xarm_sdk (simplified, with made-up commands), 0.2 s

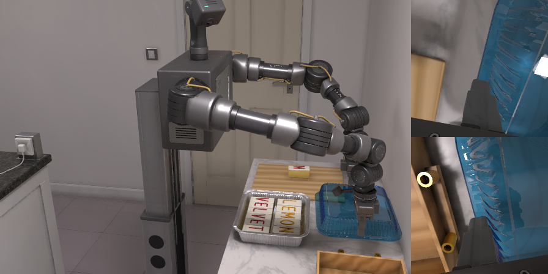R 612 -160 104, 0 0 -100, -5 100 0, 0. L 595 153 104, 0 1 -100, 5 -100 -1, 0. Base. Camera 462 -1523 932, -24 91 -35, 97 24 -3
right.set_servo_cartesian([612.0, -159.9, 104.4, -179.9, 0.0, -176.9])
right.set_gripper_position(0)
left.set_servo_cartesian([594.5, 152.7, 103.6, -179.5, -0.1, 3.0])
left.set_gripper_position(0)
base.move(0.0, 0.0, 0.0)

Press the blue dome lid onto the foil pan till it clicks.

right.set_servo_cartesian([583.3, -159.4, 104.1, -180.1, 0.1, -176.9])
right.set_gripper_position(3)
left.set_servo_cartesian([566.4, 150.5, 103.5, -179.7, 0.0, 3.0])
left.set_gripper_position(4)
base.move(-0.1, 0.0, 0.0)
